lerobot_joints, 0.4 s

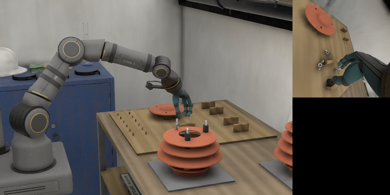R joints -31 34 -41 82 46 43 -63, 610 43 89, 6 -21 -97, 84 55 -7, 32, tips 13 17 104, 20 61 105, 6 62 105. Torso joints 473. Base. Camera 40 -1457 628, 26 92 -28, 96 -28 -1
{"j1.pos": -30.6, "j2.pos": 34.1, "j3.pos": -40.9, "j4.pos": 82.0, "j5.pos": 46.3, "j6.pos": 43.0, "j7.pos": -63.1, "grip.pos": 39, "thumb_x.pos": 12.9, "thumb_y.pos": 17.3, "thumb_z.pos": 104.2, "index_x.pos": 20.4, "index_y.pos": 61.4, "index_z.pos": 104.8, "middle_x.pos": 5.6, "middle_y.pos": 61.8, "middle_z.pos": 104.9, "t1.pos": 473.0, "forward.pos": 0.0, "left.pos": 0.0, "turn_left.pos": 0.0}

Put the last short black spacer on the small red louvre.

{"j1.pos": -25.3, "j2.pos": 36.6, "j3.pos": -41.4, "j4.pos": 80.4, "j5.pos": 52.5, "j6.pos": 43.5, "j7.pos": -51.1, "grip.pos": 39, "thumb_x.pos": 13.2, "thumb_y.pos": 16.6, "thumb_z.pos": 104.2, "index_x.pos": 20.3, "index_y.pos": 61.5, "index_z.pos": 104.8, "middle_x.pos": 5.6, "middle_y.pos": 61.8, "middle_z.pos": 104.9, "t1.pos": 473.0, "forward.pos": 0.0, "left.pos": 0.0, "turn_left.pos": 0.0}
